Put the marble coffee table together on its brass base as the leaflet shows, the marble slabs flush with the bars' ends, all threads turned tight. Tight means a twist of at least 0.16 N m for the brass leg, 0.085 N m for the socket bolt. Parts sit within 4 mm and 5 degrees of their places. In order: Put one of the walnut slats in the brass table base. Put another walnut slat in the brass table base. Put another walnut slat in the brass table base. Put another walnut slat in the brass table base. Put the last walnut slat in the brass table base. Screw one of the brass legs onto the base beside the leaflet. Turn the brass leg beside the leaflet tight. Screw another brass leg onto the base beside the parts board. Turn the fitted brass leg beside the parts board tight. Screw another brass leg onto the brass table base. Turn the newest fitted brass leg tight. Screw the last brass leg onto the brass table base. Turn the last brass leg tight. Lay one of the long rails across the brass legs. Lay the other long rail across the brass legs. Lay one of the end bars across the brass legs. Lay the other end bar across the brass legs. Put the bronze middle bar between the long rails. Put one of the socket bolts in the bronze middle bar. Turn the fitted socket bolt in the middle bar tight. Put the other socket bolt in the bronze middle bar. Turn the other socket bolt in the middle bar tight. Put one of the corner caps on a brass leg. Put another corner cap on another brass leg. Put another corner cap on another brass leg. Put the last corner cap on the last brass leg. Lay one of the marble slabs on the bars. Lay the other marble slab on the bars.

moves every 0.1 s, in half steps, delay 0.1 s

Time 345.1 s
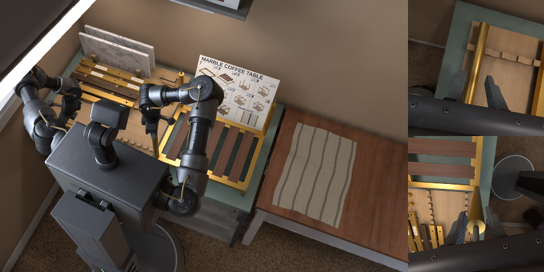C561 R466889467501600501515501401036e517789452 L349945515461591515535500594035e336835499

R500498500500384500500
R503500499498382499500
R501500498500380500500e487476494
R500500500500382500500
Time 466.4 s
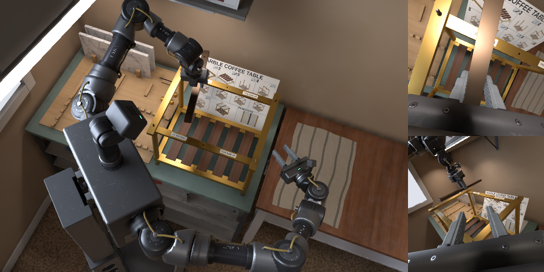C561 R588834423452514587588501548039e575803313 L514859509515596523597490480030e456770521

L568520416506514508500e607488418
L563528419506514508500e599494416
L556536427506512506500e586512424
L536548451505508504500e563532451
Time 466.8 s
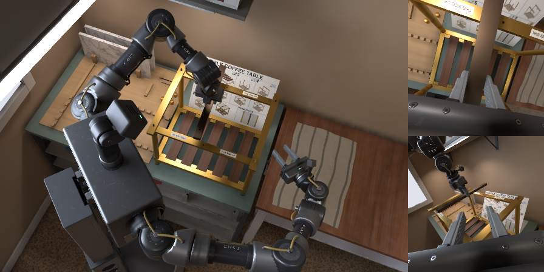C561 R588834423452514587588501548039e575803313 L530865490511596527595498468030e483770501

L514552481502504501500e533538481
L500534500500502500500e513526498
L494512505e501510504
Le499500502
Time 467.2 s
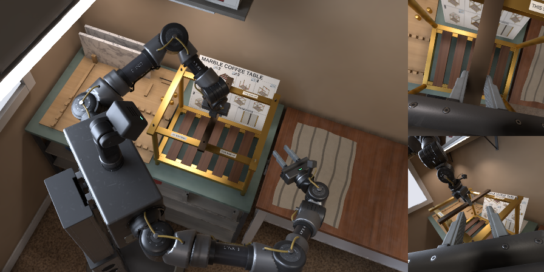C561 R588834422452514587588501548039e575803313 L534874485510595528594500466030e487775499

hold
hold
hold
L501504498
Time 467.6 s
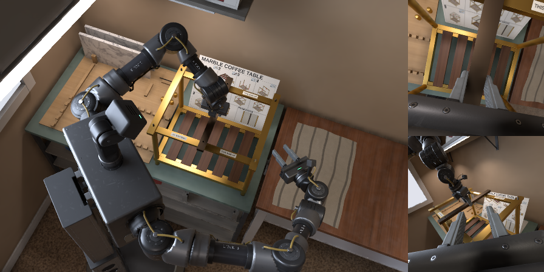C561 R588834423452514587587501548039e575802313 L533874486510595528594500466030e487775499

L502512501
L500514500503500499500
L500510500
L499506497
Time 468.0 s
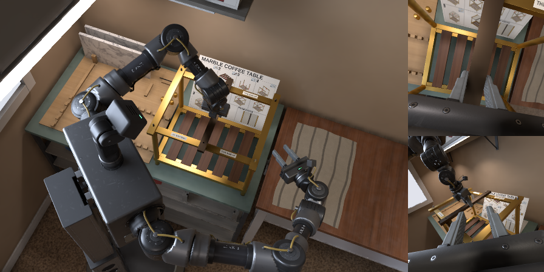C561 R588834423452514587588501548039e575803313 L534876486510595528594500466030e488777499

hold
hold
hold
hold
L498498499
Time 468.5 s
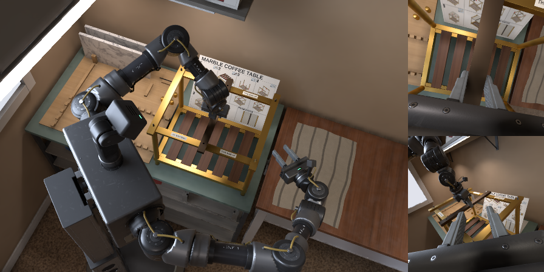C561 R588834423452514587588501548039e575802313 L534877485511595529594500466030e488778499

hold
L497500501
hold
hold
L499502502498500499511
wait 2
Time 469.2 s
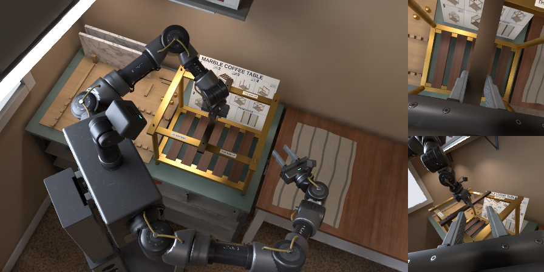C561 R588834422452514587588501548039e575802313 L533877485511595529594499466030e488778499

hold
hold
hold
L499484496
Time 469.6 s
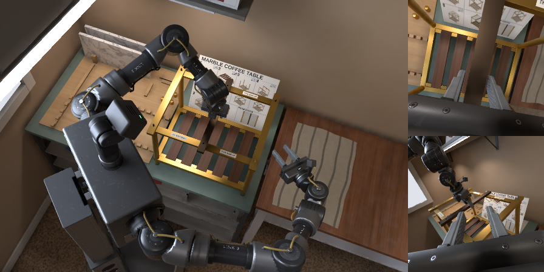C561 R588834423452514587587501548039e575803313 L533877486511595528594499466041e488778499

L498460493
L485436500498498499481
L467424513496494499500e457442516
L441432528492486500500
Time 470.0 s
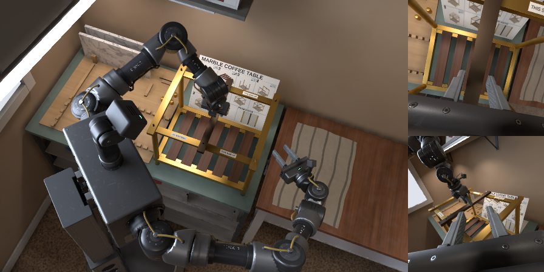C561 R588834423452514587587501548039e575803313 L533871485511595528594499466039e486773500

L416458541486480498500
L399482550484476497500
L396492553484474497500
L396494552484474499500e384504569
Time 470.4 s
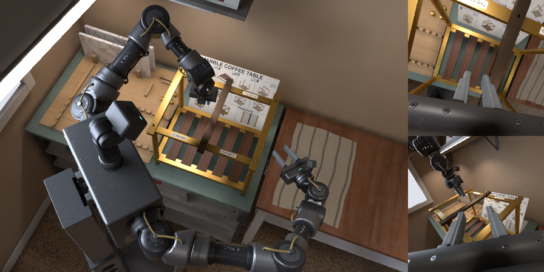C561 R588834422452514587587501548039e575803313 L515861494510597521598494480022e463766515

L395496549482472498500e374508563
L393500547484472499500
L395506543485472500500
L395516543485472500500
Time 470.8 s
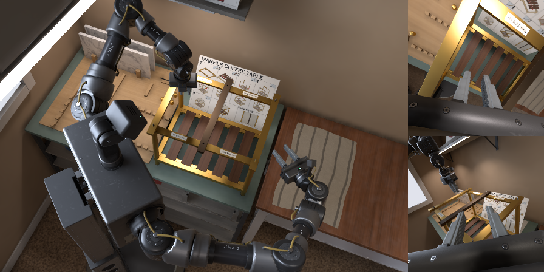C561 R588834423452514587587501548039e575803313 L497860503509599512600492498022e444768525

L397526541485470500500
L401540536487468500500
L405556529489468503500
L415570518489468503500
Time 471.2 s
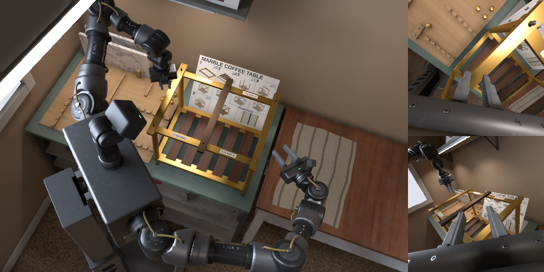C561 R588834423452514587587501548039e575803313 L473867512508600503597492523022e413782533

L424582510491468503500e430558503
L432590502494470505500e447558502
L435594494496470505500e463562499
L435596488498468506500e463566499
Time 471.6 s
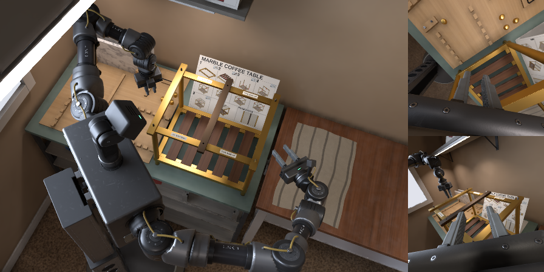C561 R587834423452514587588501548039e575803313 L460881514505600498591496541022e403791534

L438594485498470506500e467564498
L437594480500470506500e468558494
L436594476501470504500e473552492
L433590473501470504500e476542490
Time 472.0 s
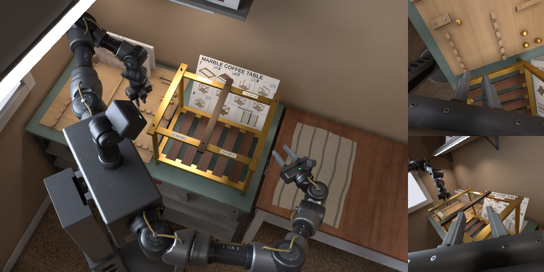C561 R588834423452514587588501548039e575803313 L447901511501600498580500560022e396804533

L431588472501470504500e475536492
L427584473503468503500e474536488
L421580471503468503500e468532488
L417572472502470501500e461524484
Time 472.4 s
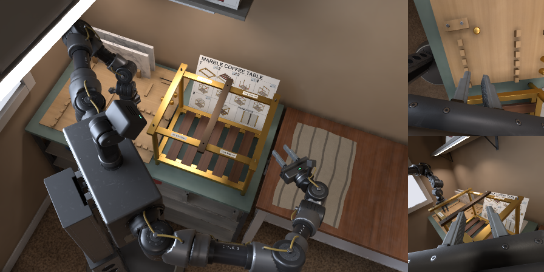C561 R588834423452514587588501548039e575803313 L430922505498600499563502578022e390814531

L412568475501470498500e453516481
L407560477501470498500e452512479
L402554478501468496500
L415550484501474496500
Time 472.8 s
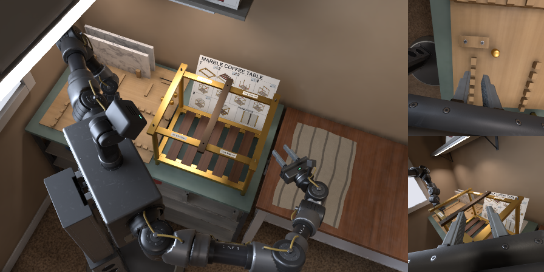C561 R588834423452514587587501548039e575803313 L415934500498600499547501588022e383816528

L439552494501484496500
L471542499501492498500
L490522499
hold
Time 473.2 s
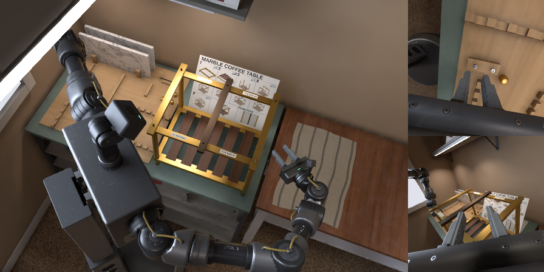C561 R587834423452514587588501548039e575803313 L401944498500600500535500594022e381820526

hold
hold
hold
hold
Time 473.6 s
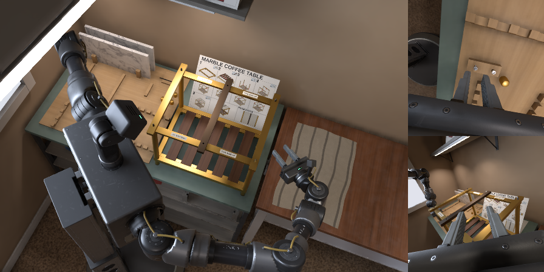C561 R588834423452514587587501548039e575803313 L401945498500600500535500594022e381820527

L500516500
L500532500
L501546498498500499500
L500548500e516540497
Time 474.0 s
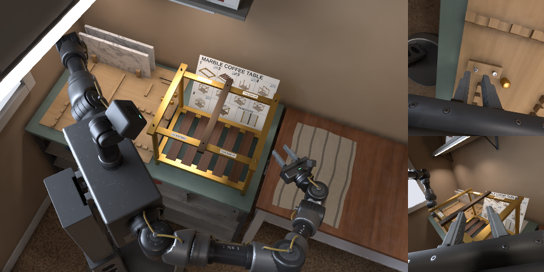C561 R588834423452514587588501548039e575803313 L401948498500600500535500594022e383823527

L500542500e511538493
L500530500e506528494
L500516500
hold
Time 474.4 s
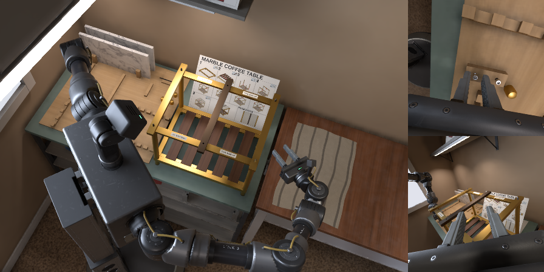C561 R588834423452514587588501548039e575802313 L401956498500600499535501594022e386830526

hold
L501500498500500500478
L500500500
hold
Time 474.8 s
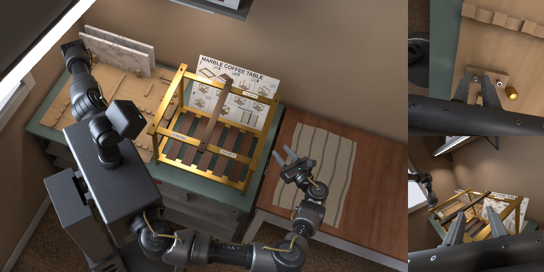C561 R588834423452514587588501548039e575803313 L401957498500600499535501594010e386831526

hold
hold
hold
L500472500
L503444499
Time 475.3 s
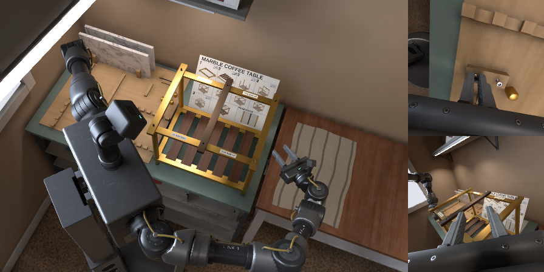C561 R588834423452514587588501548039e575803313 L401957498500600499535501594009e386831526

L514416496497500501500
L534408492495500503500
L563416486488500505500
L587434483483500507500
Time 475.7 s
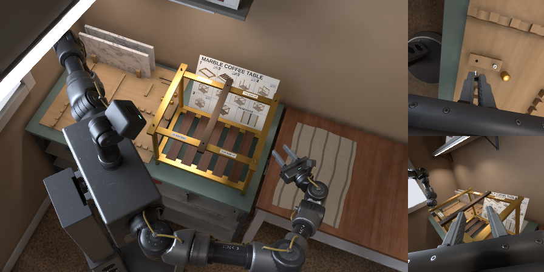C561 R587834422452514587587500548039e575803313 L408938497499600496535504594009e380818526

L599438485480500511500
L594432487480500511500
L586420491479500506500
L578410493480500504500
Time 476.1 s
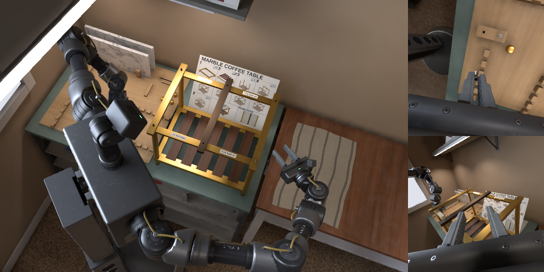C561 R588834423452514587588501548039e575803313 L424926494494599484534517592009e387818529

L571404493482498505500
L567402494482498503500
L564400495482498503500e532472512
L562398496483500501500e530468511
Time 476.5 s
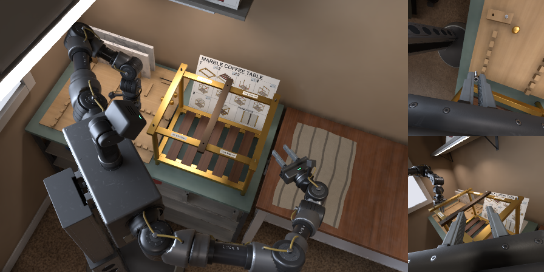C561 R588834423452514587588501548039e575803313 L440904493493595470533531589009e394813532

L558396495485500502500
L557394492487500500500
L557394491489498501500e540464512
L556396488e545454510
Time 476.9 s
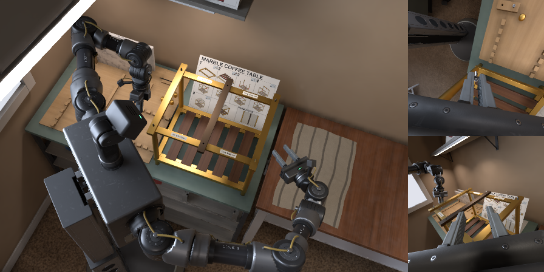C561 R588834423452514587587501548039e575803313 L451883492493592462532538587009e400806534

L562396483496500501500e556436509
L563402478e564426503
L575412469502502501500e582416500
L581424460506502500500e592408493
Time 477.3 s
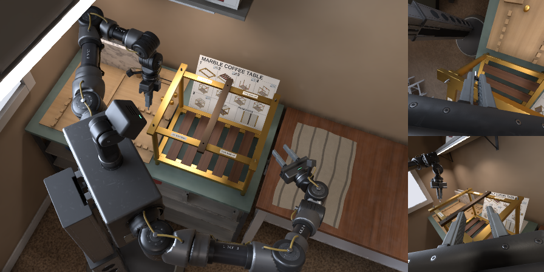C561 R588834423452514587588501548039e575803313 L462866488492592461532539586009e408797535

L588444452511502499500e607414485
L594460445513500498500e618430476
L594478439516500497500e625450469
L595490435518500495500e632462459
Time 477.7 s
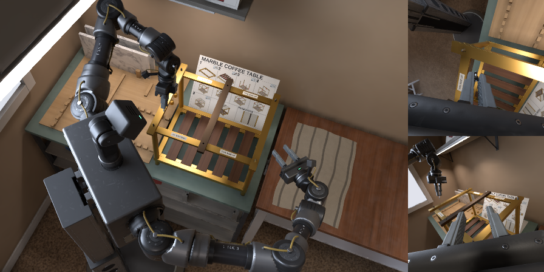C561 R588834423452514587588501548039e575802313 L480855478492595469533532589009e430780532

L596500433518500495500e638468446
L593508430519500493500
L589512429521500494500
L588516427521500494500
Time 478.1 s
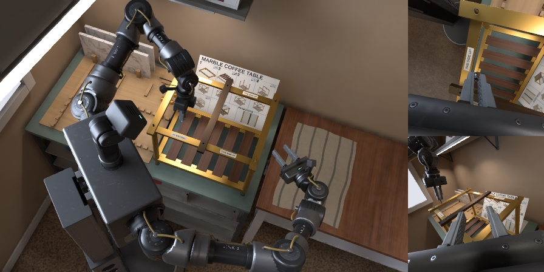C561 R588834423452514587588501548039e575802313 L499856465495598482534518592009e457773522

L588518427521500492500
L582522431521502492500e609492398
L562534448516502495500e585506415
L537542469509500497500e553522450
